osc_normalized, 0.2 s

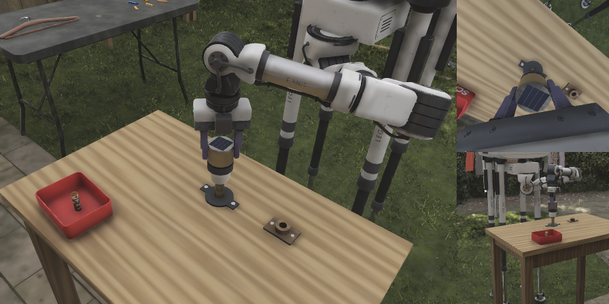R 627 -12 133, 0 0 -100, -75 66 0, 57. Base. Camera 1115 430 637, -60 -52 -61, -67 74 4

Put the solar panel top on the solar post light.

[0.000, 0.002, -0.001, 0.000, -0.002, -0.646, 0.15, 0.000, 0.000, 0.000]
